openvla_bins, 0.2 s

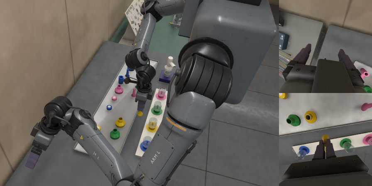R 7 70 1236, -10 72 68, 27 -64 72, 11. L -356 214 879, -48 78 39, 5 -42 91, 94. Base. Camera 1010, 9 -72 -68

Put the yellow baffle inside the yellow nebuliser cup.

155 132 108 129 127 127 0 128 128 128 128 128 128 255 128 128 128
